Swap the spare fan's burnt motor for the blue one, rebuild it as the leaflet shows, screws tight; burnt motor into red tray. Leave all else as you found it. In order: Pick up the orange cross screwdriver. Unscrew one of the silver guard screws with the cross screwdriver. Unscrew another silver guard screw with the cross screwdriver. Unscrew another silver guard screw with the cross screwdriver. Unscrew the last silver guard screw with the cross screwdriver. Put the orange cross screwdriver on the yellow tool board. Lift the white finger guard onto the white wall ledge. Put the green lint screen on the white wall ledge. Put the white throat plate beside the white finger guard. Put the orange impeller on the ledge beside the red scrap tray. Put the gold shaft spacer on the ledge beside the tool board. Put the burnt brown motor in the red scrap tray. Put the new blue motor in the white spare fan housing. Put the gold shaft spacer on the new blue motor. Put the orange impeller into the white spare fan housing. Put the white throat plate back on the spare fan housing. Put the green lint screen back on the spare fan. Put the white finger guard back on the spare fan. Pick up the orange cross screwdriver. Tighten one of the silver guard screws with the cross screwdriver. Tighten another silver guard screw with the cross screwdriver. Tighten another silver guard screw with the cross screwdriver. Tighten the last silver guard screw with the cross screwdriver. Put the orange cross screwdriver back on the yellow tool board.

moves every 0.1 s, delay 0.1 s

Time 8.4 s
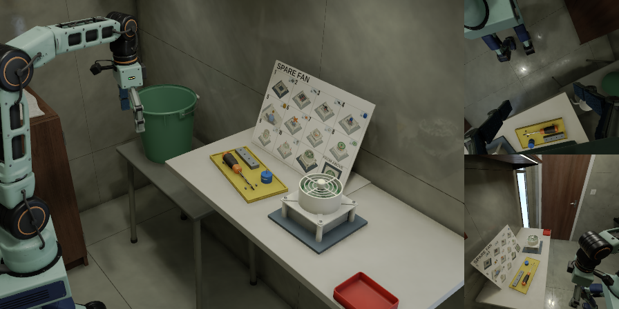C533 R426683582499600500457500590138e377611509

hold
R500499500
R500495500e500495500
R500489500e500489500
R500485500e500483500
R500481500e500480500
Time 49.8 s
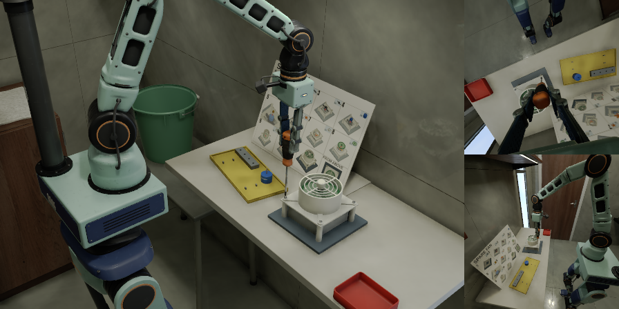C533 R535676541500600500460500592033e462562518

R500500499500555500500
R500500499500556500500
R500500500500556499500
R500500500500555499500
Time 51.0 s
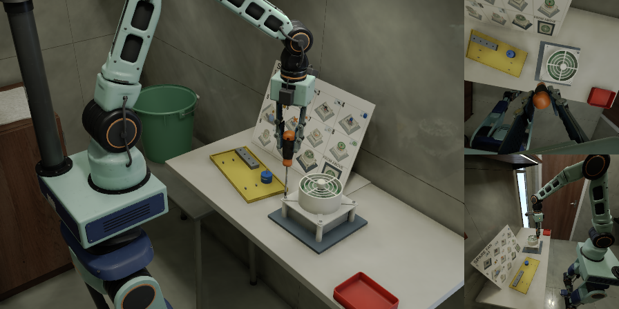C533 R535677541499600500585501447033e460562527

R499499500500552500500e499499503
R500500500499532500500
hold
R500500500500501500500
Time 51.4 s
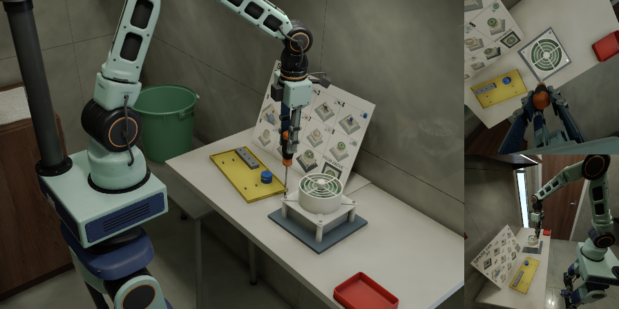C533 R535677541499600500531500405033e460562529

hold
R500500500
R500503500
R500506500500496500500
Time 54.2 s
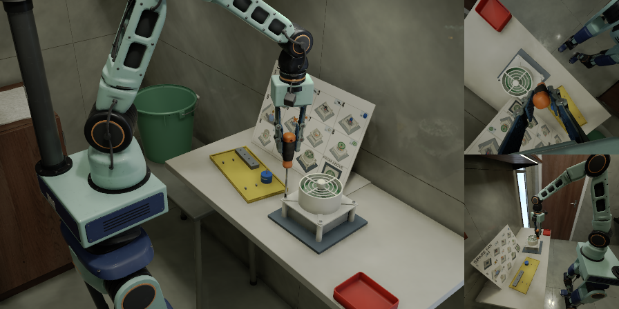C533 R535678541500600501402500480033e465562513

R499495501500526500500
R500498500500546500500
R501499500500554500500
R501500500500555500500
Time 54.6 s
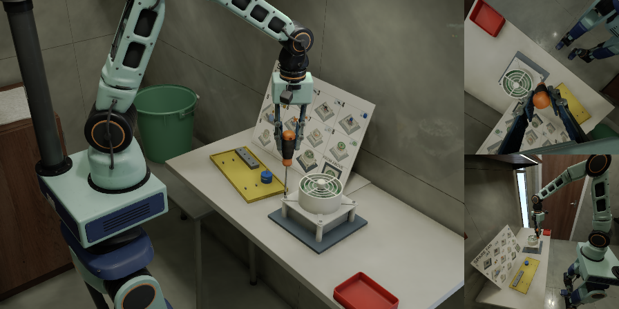C533 R534676541499600501401499510033e464562514

R500500500500556500500
R500499500500555500500
R500499500500555500500
R500500500500555500500
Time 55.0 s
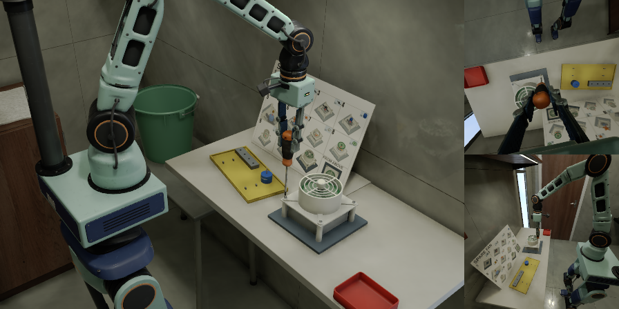C533 R535676541500600501442499581033e463561517

R500500499500555500500
R500500499500555500500
R500500500500555500500
R500500500500556500500
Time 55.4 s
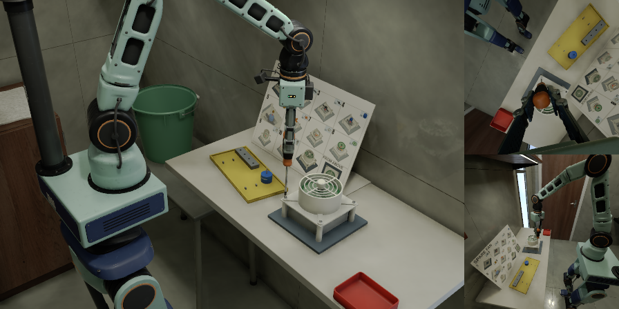C533 R535676541500600500522500598033e462561519

R500500500500555500500
R500500500500555500500
R500499500500555500500
R500499500500555500500
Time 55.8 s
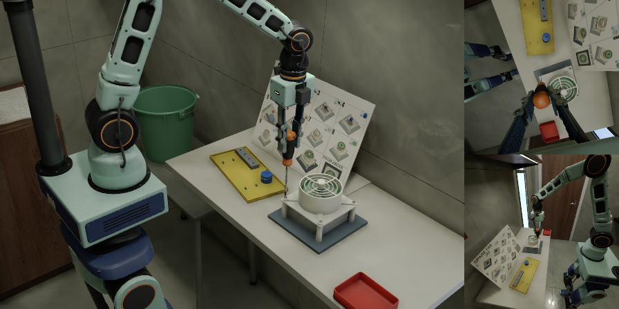C533 R535676541500600500588500548033e461562522

R499500500500556500500
R499500499500555500500
R500500500500555500500
R500500500500555500500
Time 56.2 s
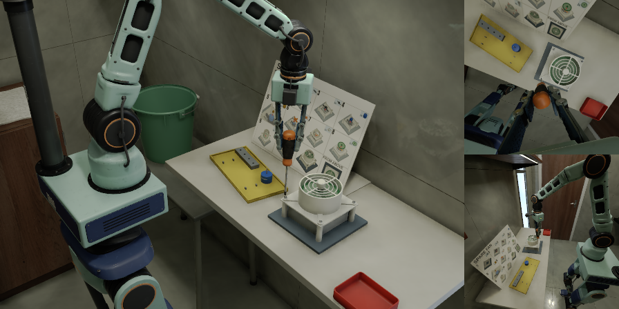C533 R535676541499600500594501466033e461562525

R500500500499556500500
R500500500499551500500
R500500500500532500500
hold
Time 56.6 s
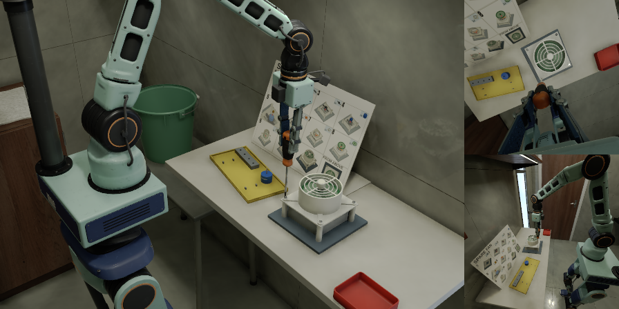C533 R535676541499600500539500408033e460562528

hold
R500499500500500500500
hold
R500500500
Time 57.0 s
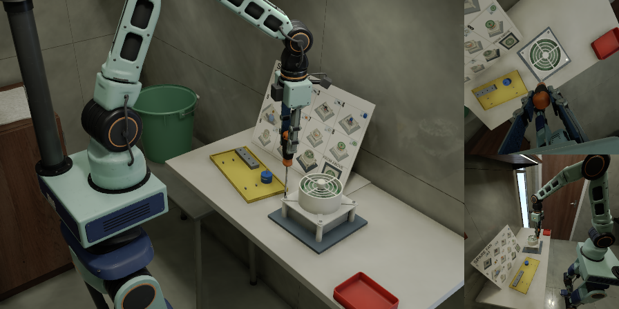C533 R535676541499600500530500405033e460562529

R500504500
R500507500500496500500
R500505500500476499500
R500502500500455499500
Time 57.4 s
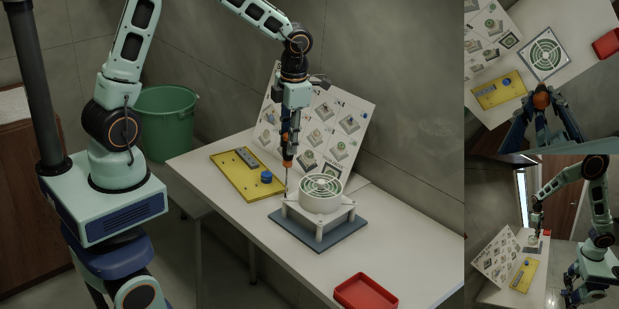C533 R535678541499600500532500405033e461563529

R500501500500446500500
R500501500500445501500
R500501500500444500500
R500501500500443500500
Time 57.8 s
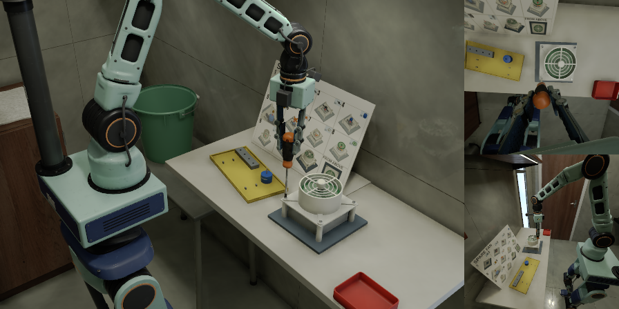C533 R535678541500600500588500453033e461562526

R500501500500444500500e503500490
R501501500500444500500
R501501500500444500500
R501501500500444500500
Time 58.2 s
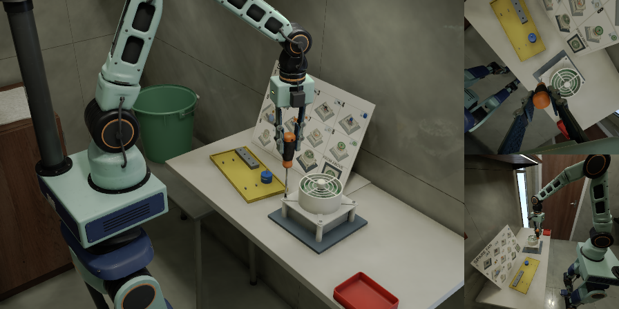C533 R535678541500600500593500536033e462562522

R500501500500444500500
R500501500500444500500
R500501501500444500500
R500501501500444500500
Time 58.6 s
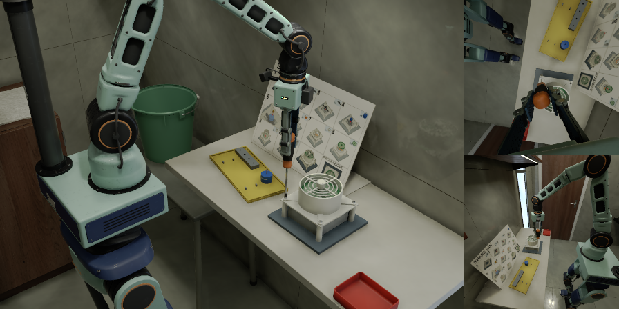C533 R535678541501600500534499594033e462562520

R500501501500444500500
R500501501500444500500
R500501501500443500500
R500501500500445500500
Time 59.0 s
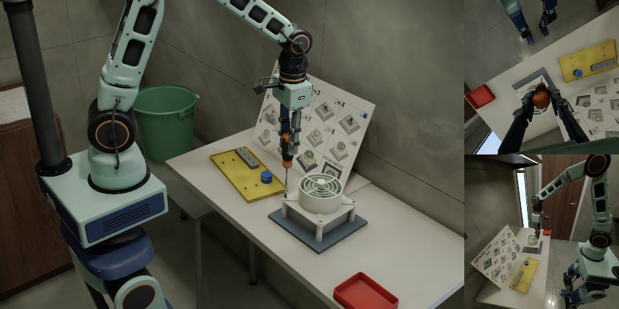C533 R535678541500600501450500587033e463562517

R500501500500444500500
R500501500500444500500
R500501501500444500500e505502490
R500501500500449500500
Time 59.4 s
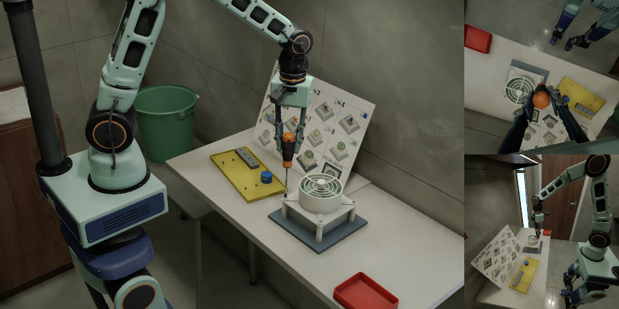C533 R535678541500600501402500519033e464562514

R500497500500472500500
R500494500500498500500
R500495500500526500500
R500498500500546500500
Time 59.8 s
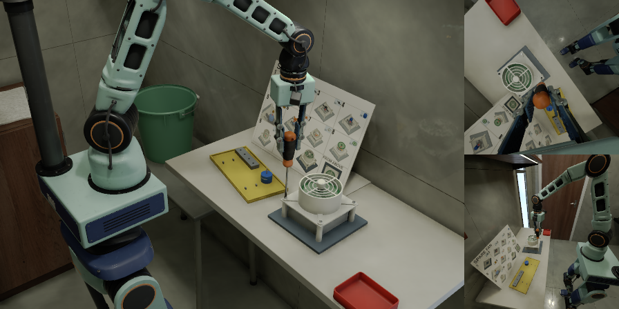C533 R535676541500600501403500477033e464562512

R500499500500554500500
R500499501500555500500
R500500500500555500500
R501500500501555500500
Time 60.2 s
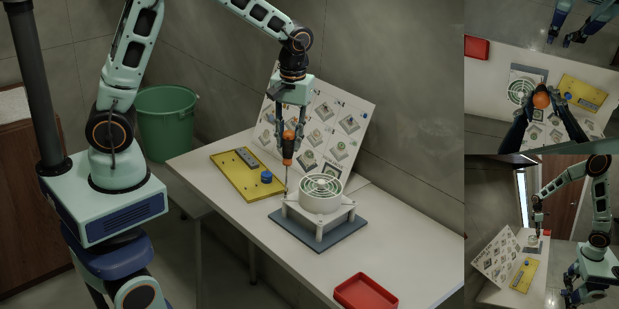C533 R535676541500600501413500550033e463562515

R500500500501555500500
R500500499500555500500
R500500500500555500500
R500499500500556500500
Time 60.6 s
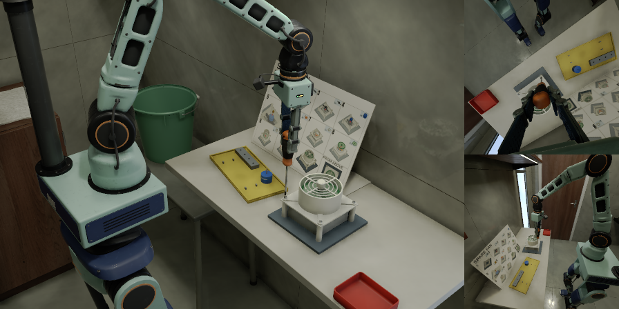C533 R535676541500600501480499598033e462561517

R500499499500555500500
R500500500500555500500
R500500500500555500500
R500500500500555500500
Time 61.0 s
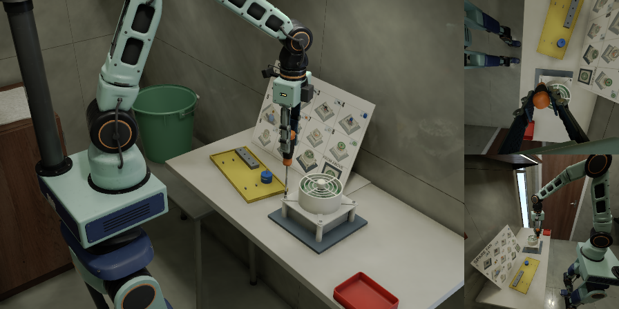C533 R535676541500600500560500580033e461562520

R499500500501555500500
R500500500500555500500
R500499499500555500500
R500500500500555500500
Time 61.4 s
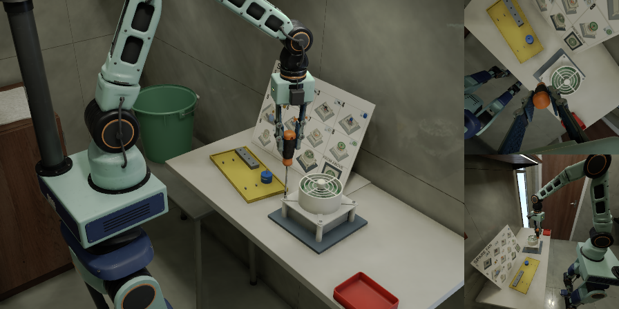C533 R535676541500600500600500507033e461562523

R499500500500555499500
R499500500500555500500
R500499500500555500500
R500500500500551500500
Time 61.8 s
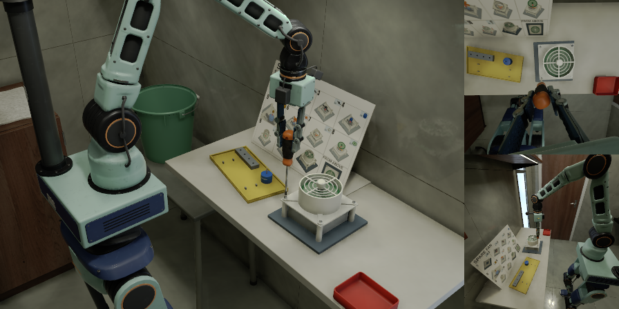C533 R535676541499600500572500430033e460562526

R500500501500532500500
R500500500
hold
R500500500500500500500
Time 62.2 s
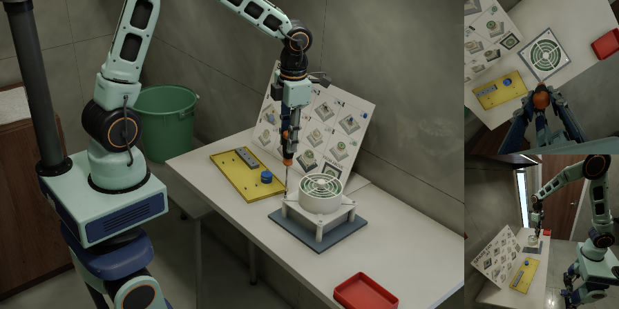C533 R535676541499600500530500405032e460562528

hold
R500500500
R500504499
R500507499500497500500
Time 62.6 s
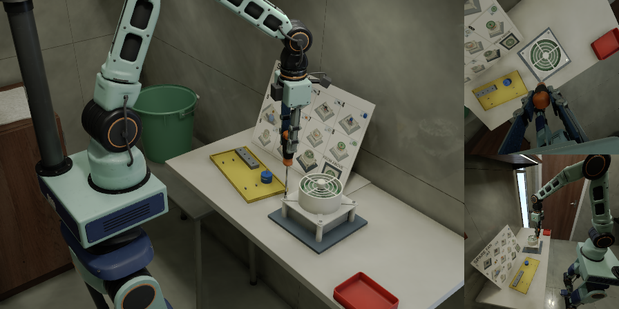C533 R535676541499600500530500405032e460562528

R500505500500477500500e504500495
R500502500500455500500e503499491
R500502500500445500500
R500502500500443500500
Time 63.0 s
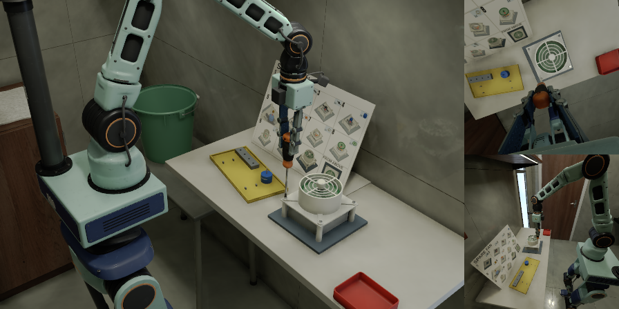C533 R535678541500600500561500420032e461562526

R500502500500443500500
R500502500500443500500
R500502500500444500500
R500502500500443500500
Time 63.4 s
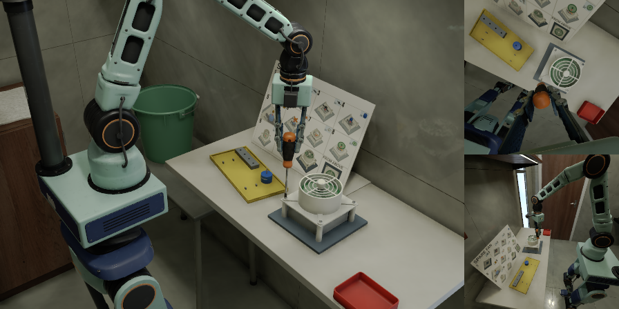C533 R535678541500600500600500494032e462562523

R500502500500443500500
R500502500500444500500
R500502501499444500500
R500502501499443500500
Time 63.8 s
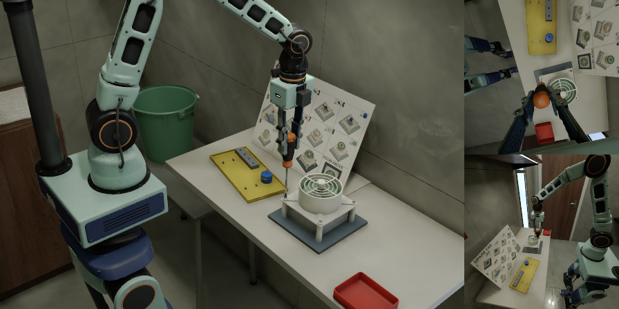C533 R535678541500600500570499571032e462562520

R500502500500443500500
R500502500500444501500
R500502501500443500500
R500502501500442500500
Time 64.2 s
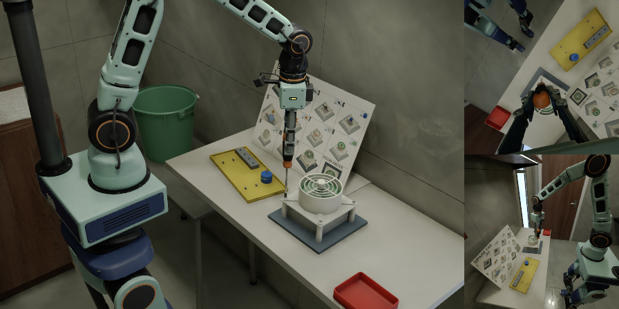C533 R535678541500600501493499600032e463562518

R500502500500443500500e504501490
R500502500500443500500
R500502500500443500500
R499502501500443500500
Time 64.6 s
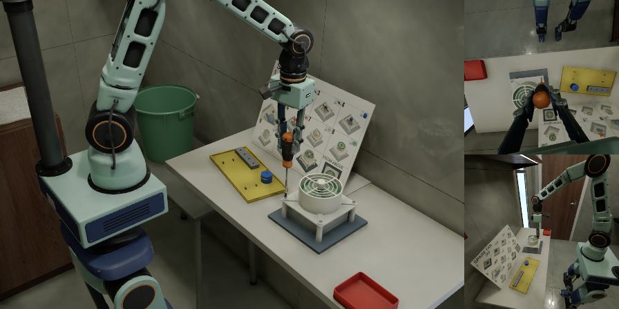C533 R535678541500600501420499560032e464562514

R499502500500443500500
R499501500500448500500
R500498500500470500500
R500494500500498500500
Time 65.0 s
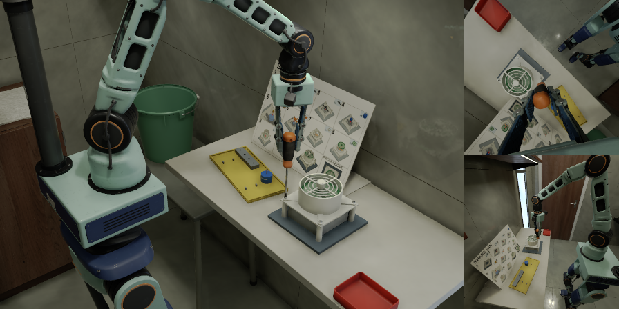C533 R535677541500600501402500481032e465562512

R500494500500526500500
R500498500500546500500
R501500500500553500500
R500500500500555500500
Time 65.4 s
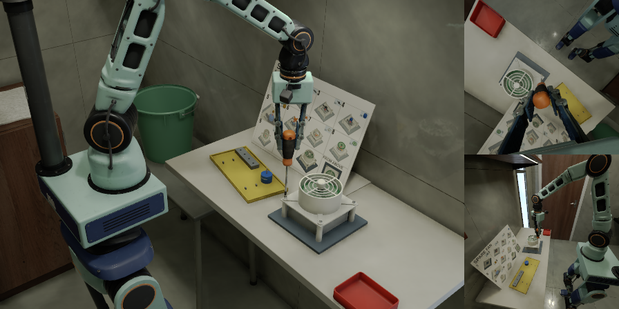C533 R535676541500600501401500511032e464562513

R500499500500555500500
R500499500500555500500
R500500500500556500500
R500500499500555500500
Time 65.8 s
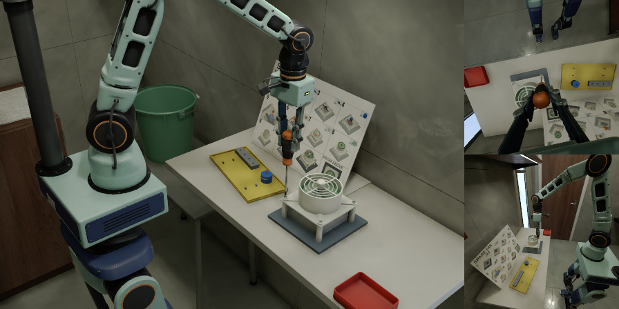C533 R535676541500600501442499581032e463562516

R500500499500555500500
R500500500500555500500
R500500500500555500500
R500499500500556500500
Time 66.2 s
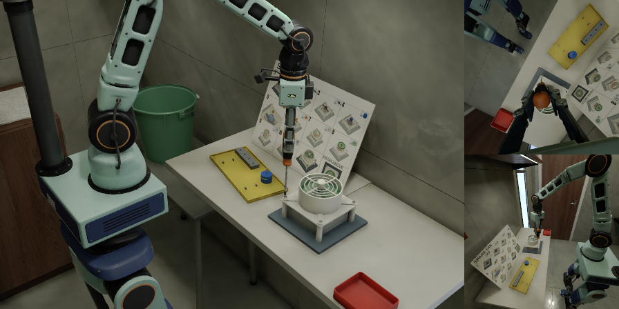C533 R535676541500600500522500598032e462562518

R500499499500556499500
R500500499500556499500
R500500500500555500500
R500500500500554500500
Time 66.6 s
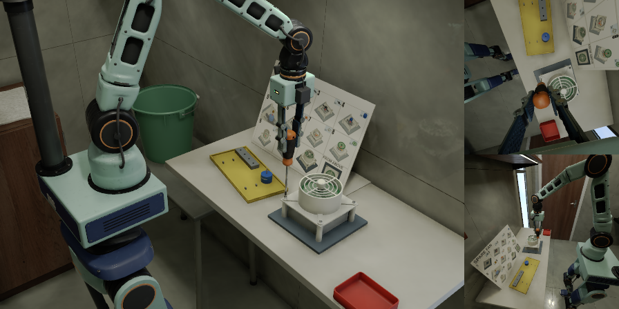C533 R535676541500600500588500547032e461562521

R500500500500555500500e500500502
R499500500500555500500
R500500500500556500500
R500500501500556499500
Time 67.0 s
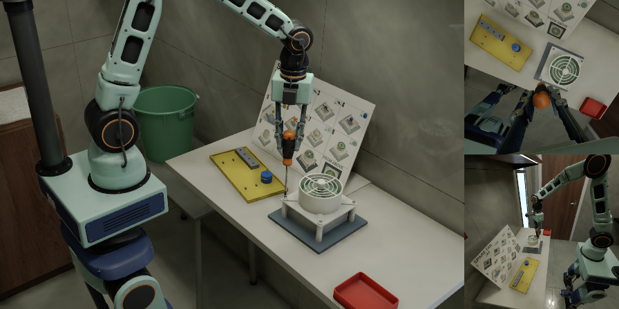C533 R535676541499600499594501466032e461562523

R500499500500556499500
R499499500500551500500
R499500500500532500500
R500500500500511500500
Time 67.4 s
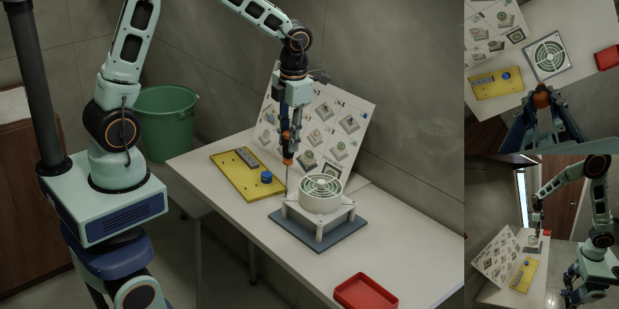C533 R535676541499600500539500408032e460562526

hold
hold
R500504500
R500508500500496500500
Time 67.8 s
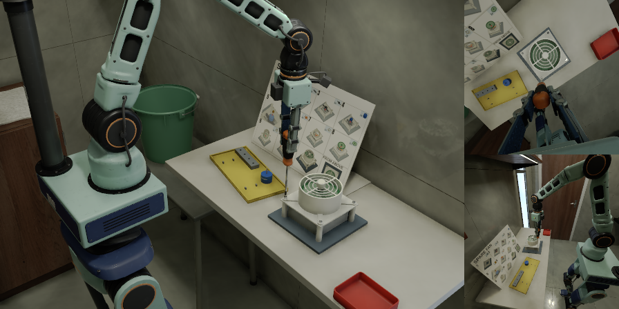C533 R535676541499600500530500405032e460562526

R500506500500477500500
R500502500500455500500
R500502500500445500500
R500502500500443501500
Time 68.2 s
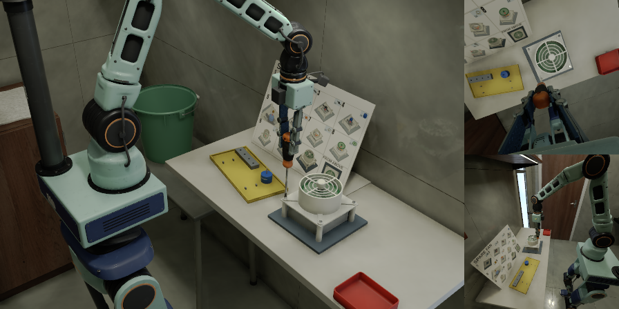C533 R535678541500600500561500421032e461562525

R500502500500443500500
R500502500500443500500
R500502499500443500500
R500502500500443501500
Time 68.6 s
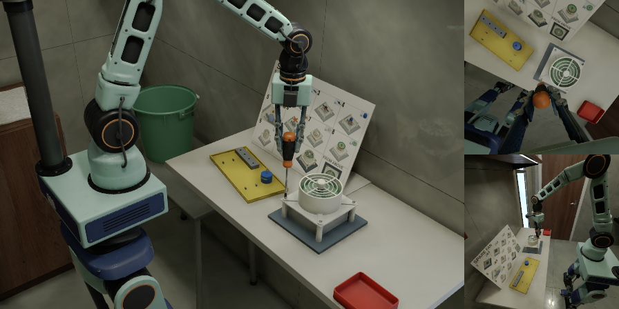C533 R535678541500600500600500493032e462562523

R500502500500443500500
R500502500500444500500
R500502500500443500500
R501502500500443500500
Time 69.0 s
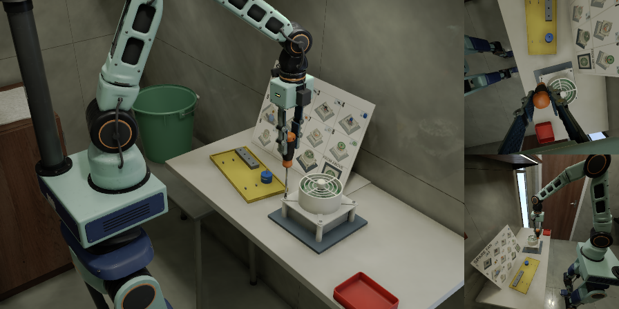C533 R535678541500600500570500571032e462562520

R500502500500443500500
R500502501500443500500
R500502501500444500500
R500502501500443500500
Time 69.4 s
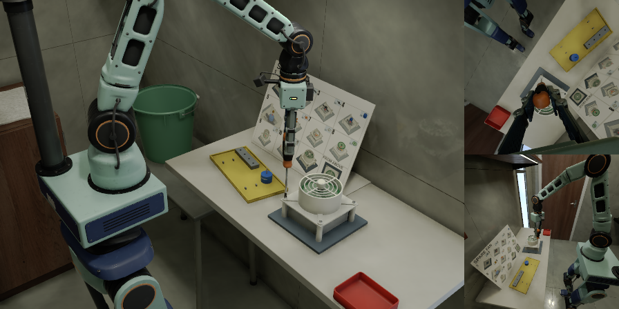C533 R535677541500600501492499600032e463562517

R500502500500443500500
R499502500500443500500
R499502500500443500500e504501490
R499502500500443500500
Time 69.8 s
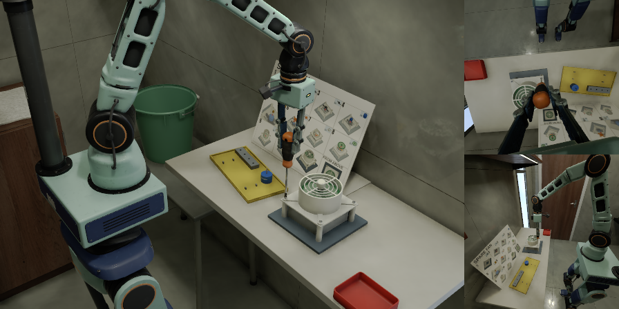C533 R535677541500600501420499560032e464562515

R500502500500443500500
R500501500500448500500
R500498500500470500500
R500495500500498500500
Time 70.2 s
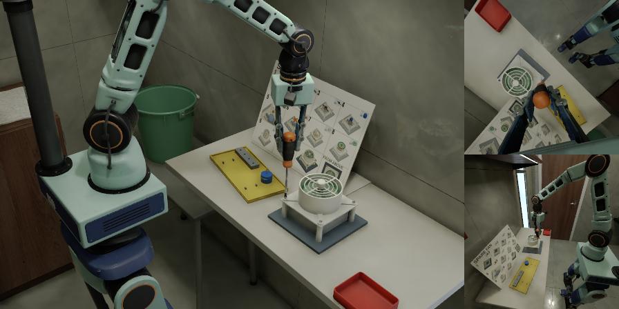C533 R535677541500600501402500481032e465562511

R500494500500526500500
R500497500500545500500
R500500500500554500500
R500500500500555500500
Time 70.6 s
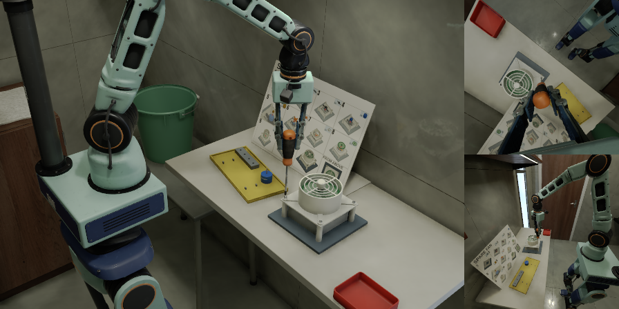C533 R535676541500600501401499511032e464562512

R500500500500555500500
R501500500500555500500
R501500500500555500500
R500499500500555500500
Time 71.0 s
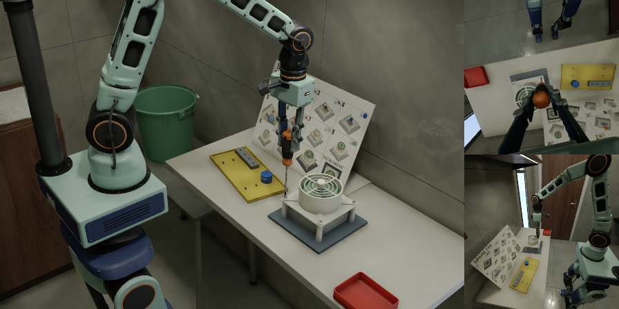C533 R535676541500600501442499581032e463562515

R500499499500555500500
R500500499500556500500
R500500500500555500500
R500500500500555500500
